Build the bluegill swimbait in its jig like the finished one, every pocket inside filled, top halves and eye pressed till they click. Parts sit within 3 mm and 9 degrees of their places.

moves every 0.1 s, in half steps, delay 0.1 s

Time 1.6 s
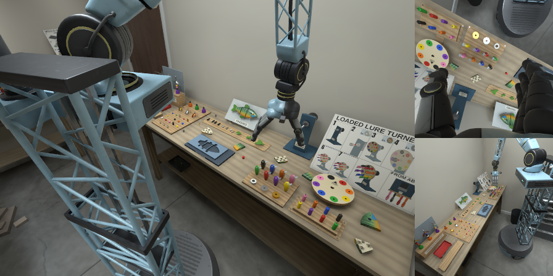C537 R572625412500600500407500537152t500408676i530590678m500590678r470590678e535448390

hold
B501500499
B503500496
B506500492
B508500489
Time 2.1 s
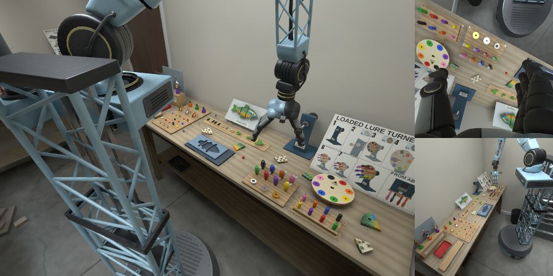C537 R573625412500600500407500538152t500408676i530590678m500590678r470590678e536448390

B508500490
B506500493
hold
hold
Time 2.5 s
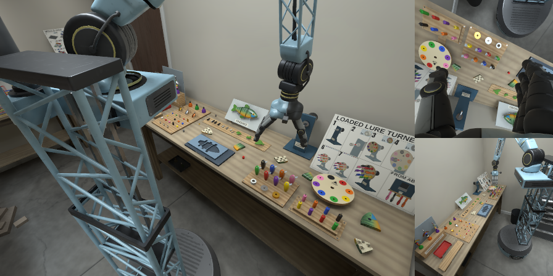C537 R575625411500600500408500540152t500408676i530590678m500590678r470590678e537448390

hold
hold
hold
hold
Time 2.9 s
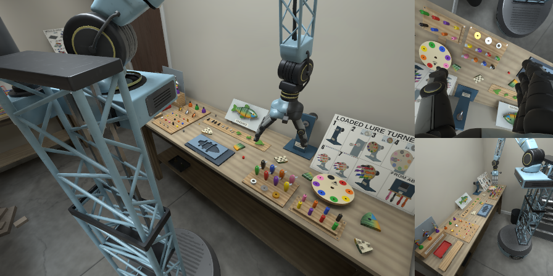C537 R575625411500600500408500540152t500408676i530590678m500590678r470590678e537448390

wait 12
Ri500502499r500502499
Ri500509496r500509496
Ri500517491r500517491
Ri500522488r500522488
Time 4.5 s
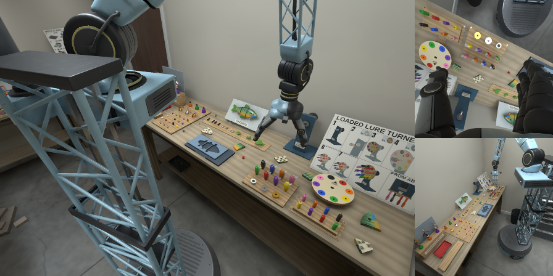C537 R575625411500600500408500540152t500408676i530599674m500590678r470599674e537448390

Ri500519488r500519488
Ri500516489r500516489
Ri500512490r500512490
hold
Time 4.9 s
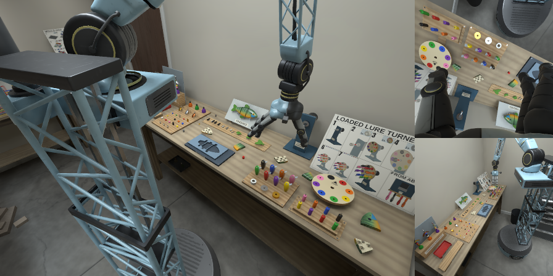C537 R575625411500600500408500540152t500407676i530621660m500590678r470621660e537448390

hold
R500494500t500503500i500502499m500498500r500502499
R500488500t500506500m500494500
R502488504t500509500m500491500
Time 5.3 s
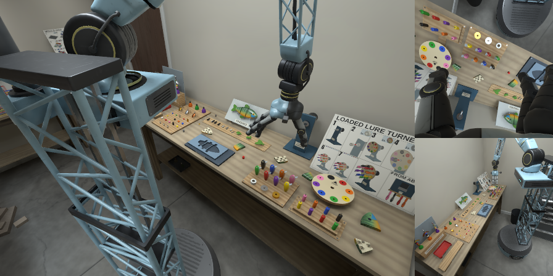C537 R575624411500600500408500540152t500411676i530625656m500587679r470625656e537448390

R503496510500498500500t500510500m500490500
R506506515t500510499m500490499
R510514518500498500500t500508499m500490499
R510518518500496500500t500507500m500490500
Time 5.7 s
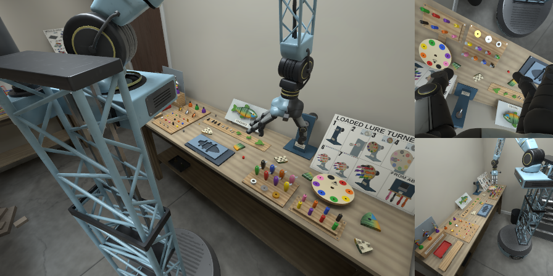C537 R576625414500600500408500539127t500423676i530625657m500573678r470625657e538449391

R507520517501496502500t500506500m500490500
R508522518501496502500t500507500m500489500
R511522519500496500500t500507500m500489500
R510524522500496500500t500508500m500489500
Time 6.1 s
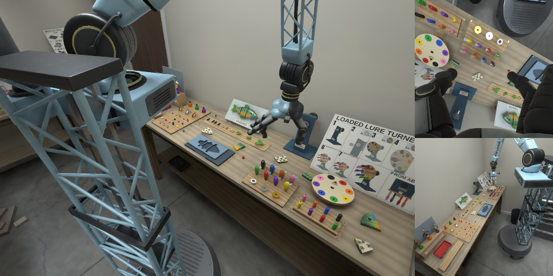C537 R578629417499600500407499536107t500430676i530625657m500560678r470625657e541453393

R510526522500496500500t500508500m500489500
R512528521501494502500t500509500m500489499
R512530521501494502500t500509500m500489494
R513530523500494500500t500509500m500488489
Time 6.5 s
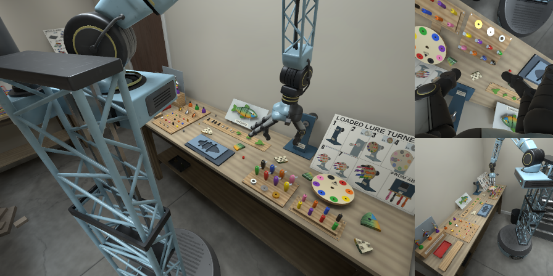C537 R580635422498600500405498533084t500439676i530625657m500546676r470625657e544459395

R509530525500494500500t500509499m500489485
R509530525500494500500t500509499m500490488
R511530524503494501500t500509497m500491494
R513530523503494501500t500510492m500490498
